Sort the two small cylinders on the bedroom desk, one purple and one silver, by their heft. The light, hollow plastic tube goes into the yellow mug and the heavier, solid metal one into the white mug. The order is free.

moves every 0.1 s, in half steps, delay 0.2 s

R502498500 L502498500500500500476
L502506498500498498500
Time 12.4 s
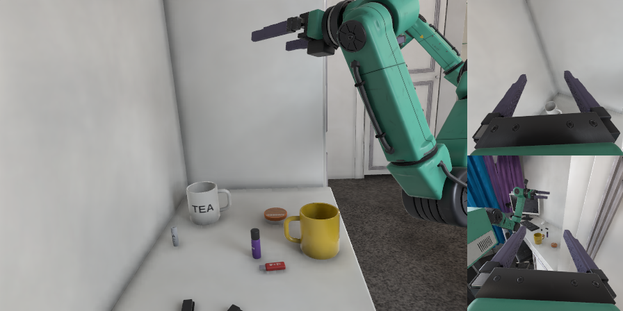C516 R608503512434507425426510567080e695540518 L520495423441507580579524556080e578559368

L499516494499494494500
R504498497 L496536490496488488500
L494558487495480483500
L491576483494476477500
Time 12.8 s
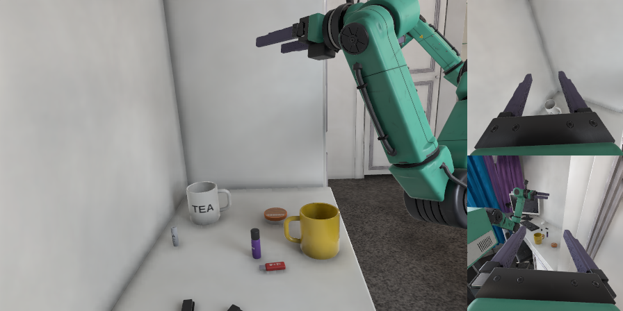C516 R608502512434507425426510567080e695540518 L520498423439509578578522559056e579560368

L489582482494474475500
L489584482494474473500
L491584481492474473500
L491586481492474473500
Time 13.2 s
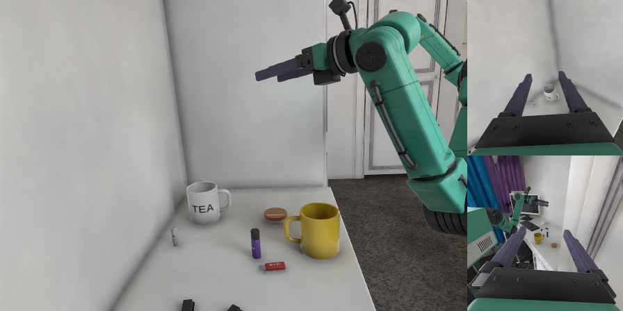C516 R608502512434507425426510567080e695540518 L517514420428523566569513571056e586565368

L491586481492472473500
L493584481494472473500
L493584481494474473500
L495584481494474473500
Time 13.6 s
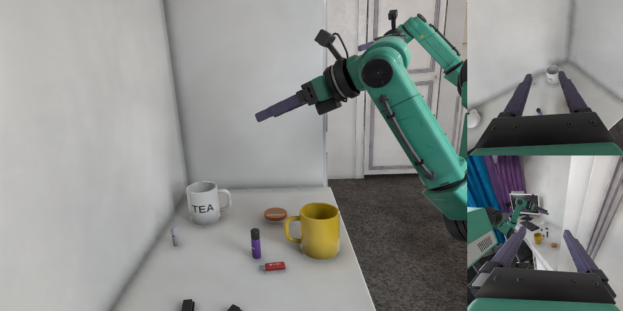C516 R608502512434507425426510567080e695540518 L515533416423541549555504583056e594568366

L495586479492472473500
L495584481492472473500
L495584481494474473500
L495584481494474473500
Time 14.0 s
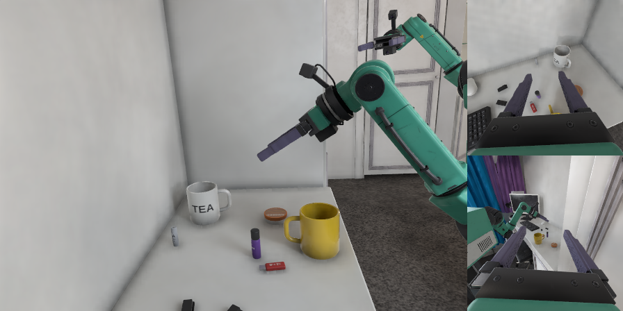C516 R608502512434507425426510567080e695540518 L513552412425558531538499592056e598569365

L497584480492474473500
L497580482492474475500
L497576482494474475500e483490495
L499560484495480481500e480482487
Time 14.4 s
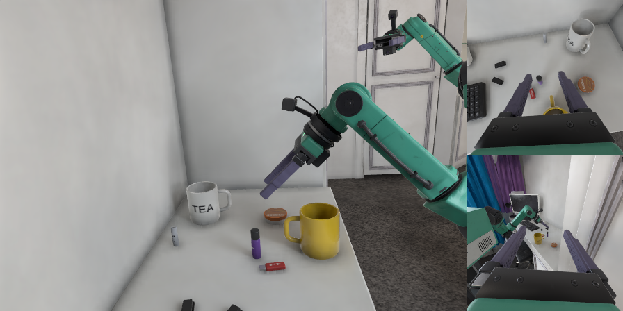C516 R608502512434507426426510567080e695540518 L511570408434574514519498598056e598568364

L500540488496486486500e483482484
L501522494499492492500e489488492
hold
hold
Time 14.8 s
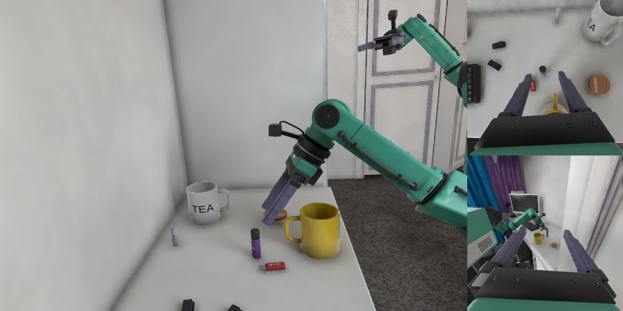C516 R608502512434507426426510567080e695540518 L511582405443582503505500600056e595566362

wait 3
L504496499
hold
hold
L500500498
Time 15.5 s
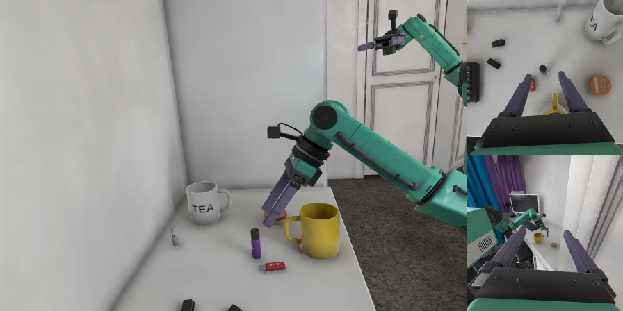C516 R608502512434507425426510567080e695540518 L511582405443582503505500600056e594565362

L496508499
L489518498
L479532495
L473542494
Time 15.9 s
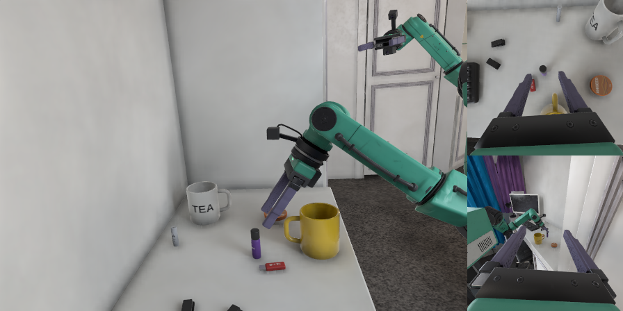C516 R608502512434507425426510567080e695540518 L510583405443582503505500600056e594565362

L475538496
L479530497
L486522498
L490516500
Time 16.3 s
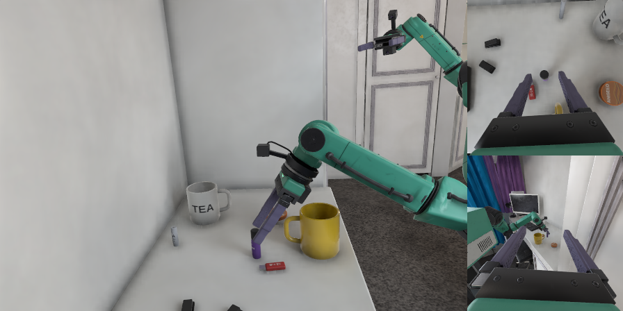C516 R608502512434507426426510567080e695540518 L504592405444583503505500600056e594566363

L496508499
L500502500
hold
L502498500500500500460
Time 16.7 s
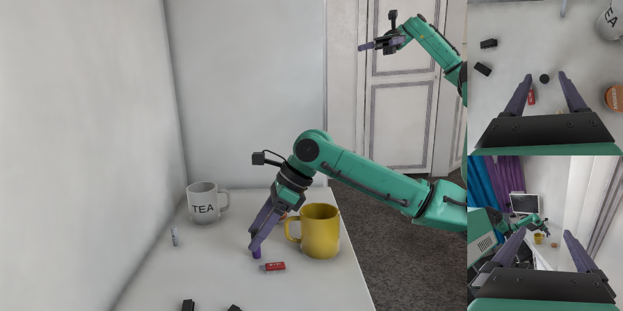C516 R608502512434507425426510567080e695540518 L502595405444582503505500600056e594566363

L502498498500500500460
L502498498500500500460
L502498500500500500482
hold
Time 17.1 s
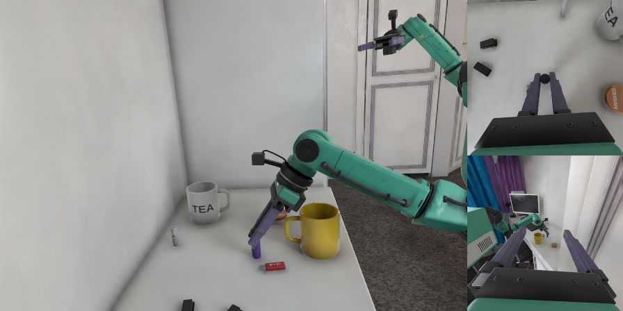C516 R608502512434507425426510567080e695540518 L502595405444583503505500600018e594566363

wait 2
L502486500
L504472499
L510452498
L520434499500502498500
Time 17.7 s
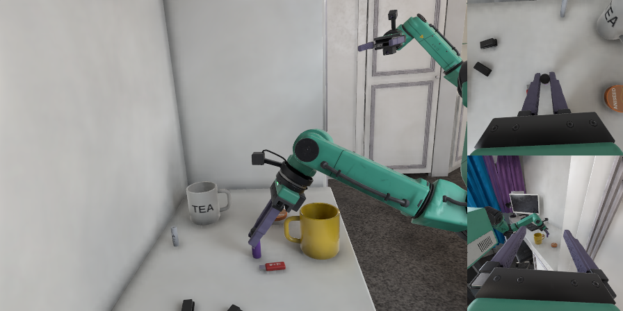C516 R608502512434507425426510567080e695540518 L502594405444583503505500600018e593566363

L529418501500504498500
L537412502500504498500e474464478
L547412503499504496500e472448466
L557420503499504496500e478446465
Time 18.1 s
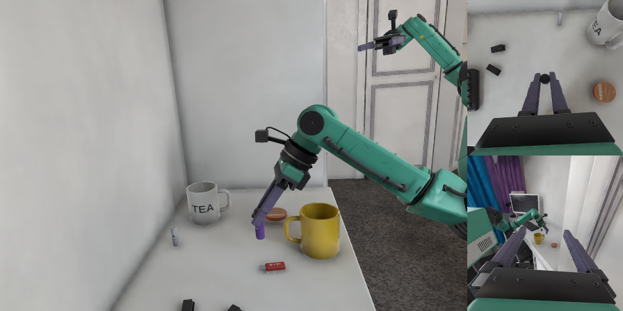C516 R608502512434507425426510567080e695540518 L506581405444583504507500600018e591563362

L574444504499504494500e496454464
L590472506498504490500e512460462
L594496507498504488500e524468460
L588510504498504488500e527474467
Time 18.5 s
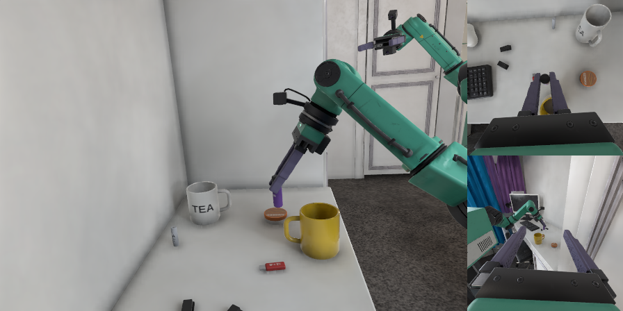C516 R608502512434507425426510567080e695540518 L517566406446584505509500600018e588554355

L563514502500502490500e523486480
L539514502501502492500
L518508501
hold
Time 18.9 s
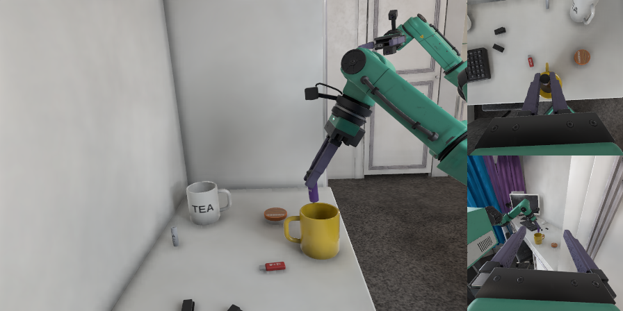C516 R608502512434507425426510567080e695540518 L534566407451587506512500599018e594549348

hold
hold
L502508500499500496500
L502520500499498492500
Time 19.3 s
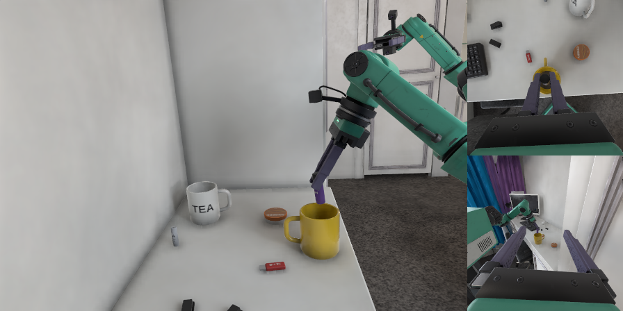C516 R608502512434507425426510567080e695540518 L536567407454588506513500599018e594549348

L502538500497498484500
L502554500498500476500
L504566499497500470500
L506568497497500468500
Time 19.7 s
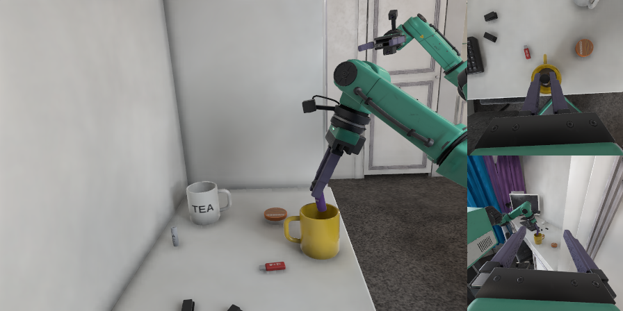C516 R608502512434507426426510567080e695540518 L537574407461592504512500599018e593548348

L506560497498500472500
L504550499497500480500
L504538499498500488500
L504528499
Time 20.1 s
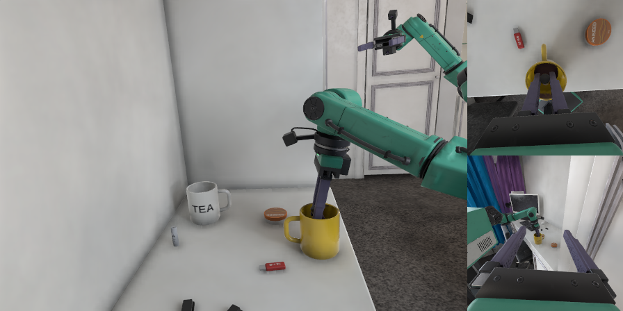C516 R608502512434507426426510567080e695540518 L537588407482598502512500599018e589547349

L504522499
L504520497500500500510
L502510498500500500506
L502502500
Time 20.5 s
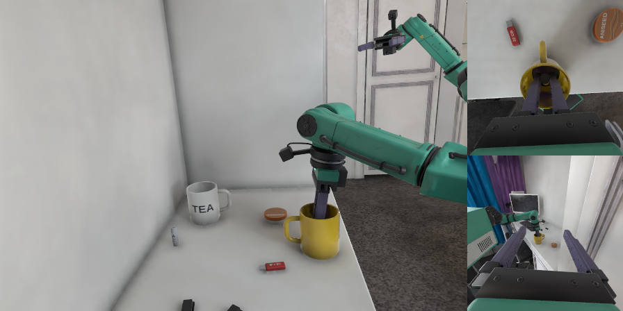C516 R608502512434507425426510567080e695540518 L537594407486599501512500599018e589547350

hold
hold
hold
hold
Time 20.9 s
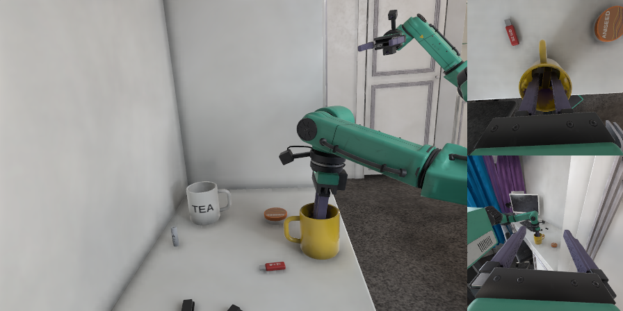C516 R608502512434507425426510567080e695540518 L537595407486599501512500599024e589548350

hold
hold
hold
hold
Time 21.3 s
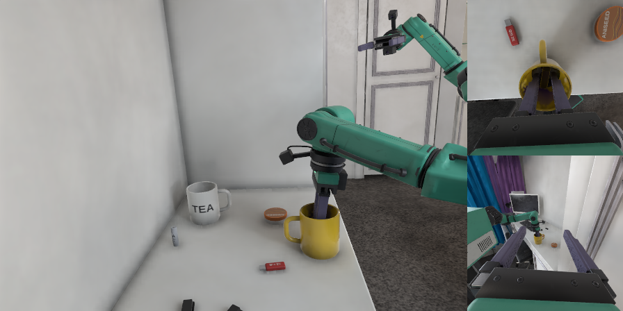C516 R608502512434507425426510567080e695540518 L537595407486599501512500599024e589548350

L502486500501500504500
L502472498502500510500
L504450497503500520500
L504432499504500526532
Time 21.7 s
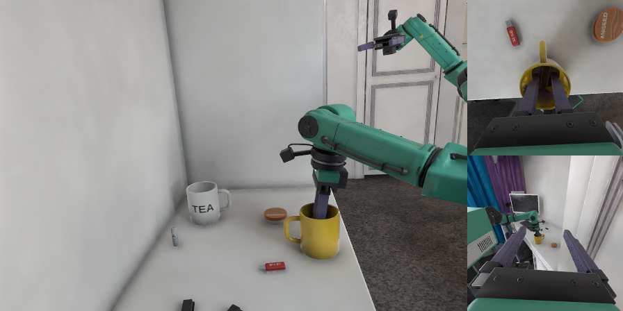C516 R608502512434507425426510567080e695540518 L537593407484599502512500599024e589548350

L492420499504502526500
L474424500505504521500
L442448503510508515500
L414478504513510508500
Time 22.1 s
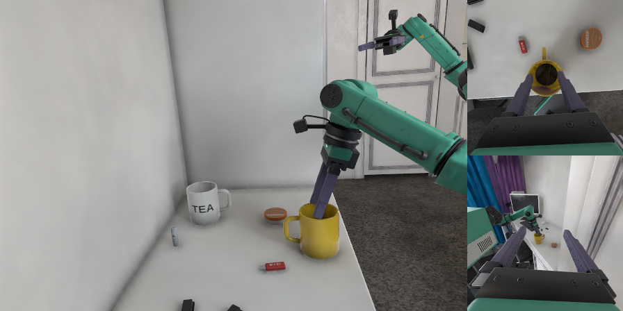C516 R608502512434507425426510567080e695540518 L536579407467594505513499599056e593548348

R500500498 L398502506511510508500
L394514511510508513500
L397518517507506517500
L398518519505504519500
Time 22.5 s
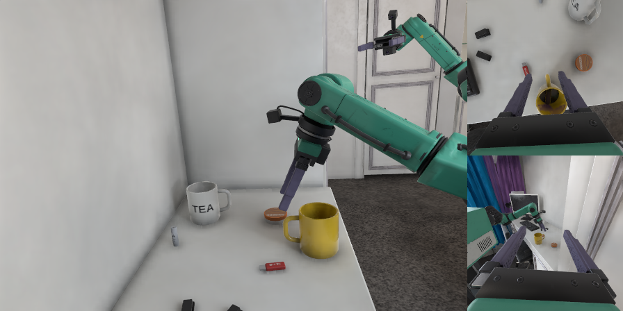C516 R608503512434507426426510567080e695540518 L518575408462591515520492598056e588547350

L398520521505504521500e462480518
L398522523504502524500
L399522524502502526500
L401522526501502528500
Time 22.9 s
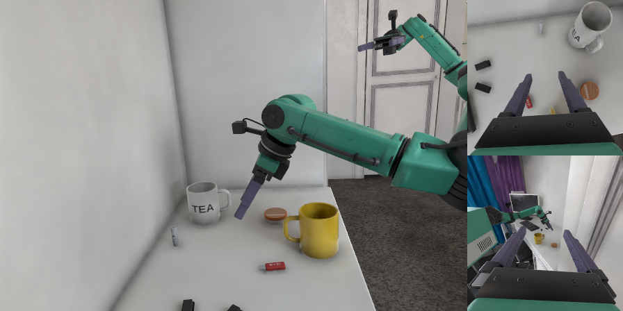C516 R608503512434507426426510567080e695540518 L496580413451585519524491597056e580544354

L405522526499500531500
L415520524499500529500
L438512516500500522500
L461504508499500516500
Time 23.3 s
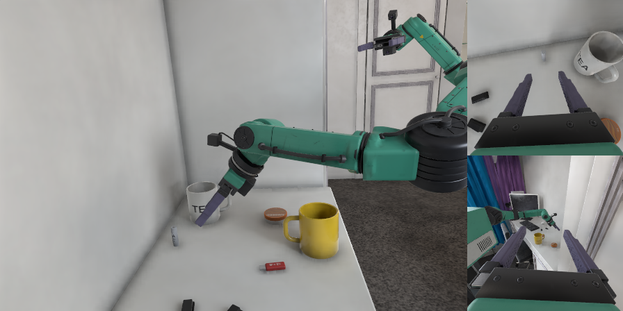C516 R608503512434507426426510567080e696540518 L474585418436575519525497597056e570538360

L482500503
hold
hold
hold
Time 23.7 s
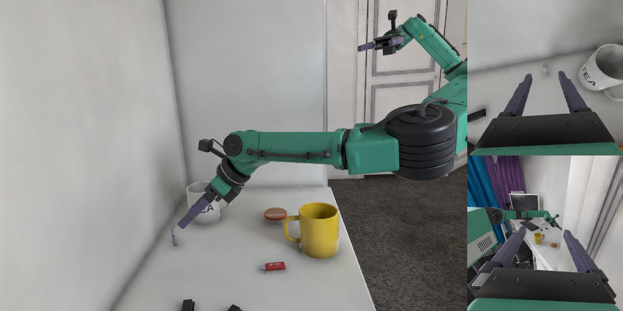C516 R608503512434507426426510567080e696540518 L467587420430569518525500597056e566535365

L504498499
hold
L500502500
L492510501
L480520503
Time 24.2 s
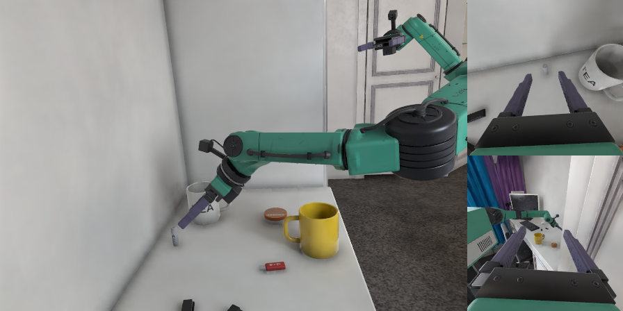C516 R608503512434507425426510567080e696540518 L467587420430569518525500597056e566535365

L469532509
L467534511
L474530512
L479522507
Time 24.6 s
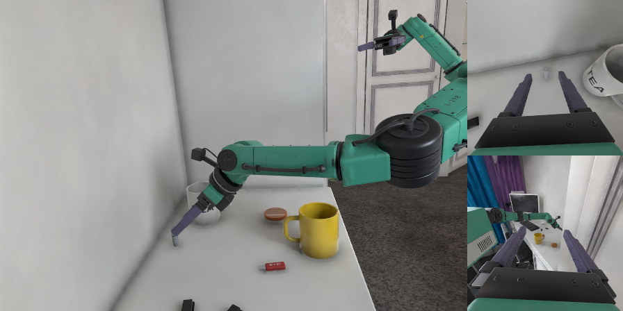C516 R608503512434507426426510567080e696540518 L461593422430569519525500597056e564540370

L485516505
L490508502
L498502500
hold
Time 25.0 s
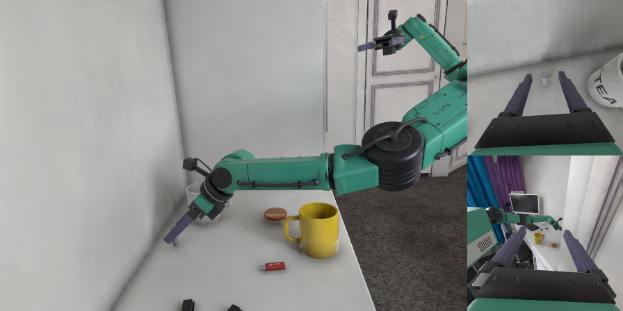C516 R608503512434507426426510567080e696540518 L456598423430569519526500597056e563545379

hold
L502498500500500500460
L502498500500500500460
L504498499500500500460
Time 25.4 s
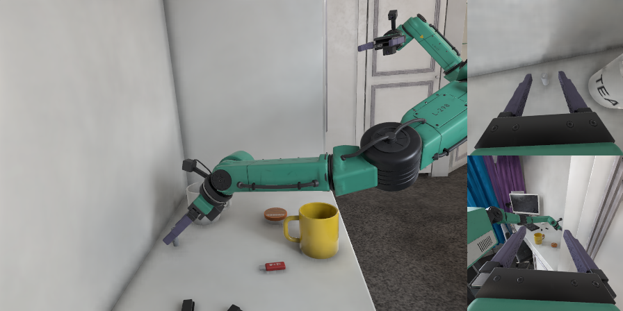C516 R608503512434507425426510567080e696540518 L456598423430569518525500597056e562546380

L504496497
hold
L502496500500500502460
L502498500500500502482
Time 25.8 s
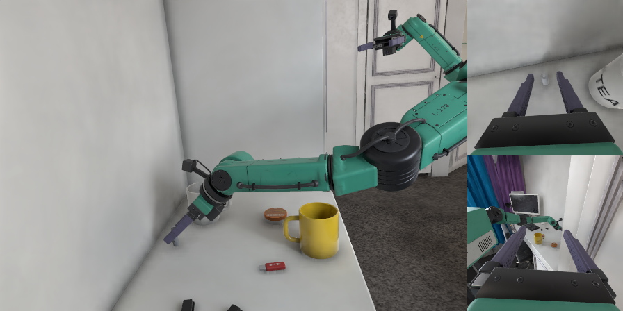C516 R608503512434507425426510567080e696540518 L456598423430569518525500597032e562546380

hold
hold
hold
hold
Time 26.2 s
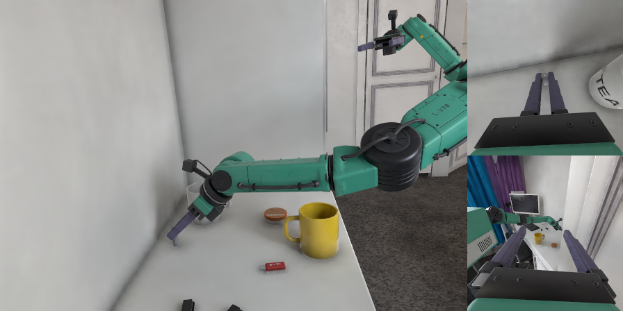C516 R608503512434507425426510567080e696540518 L456598423429568519525500597013e562546380

hold
L504484499
L504470501
L507450507500502498500
L511432516499504496500
L514416524499504496500
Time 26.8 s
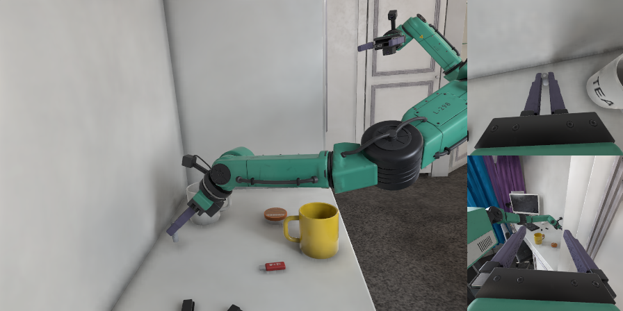C516 R608503512434507425426510567080e696540518 L456594424430569519526500597013e562545379

L517408532499504494500
L523410541499506494500
L526418550499506494500
L533444566496506490500
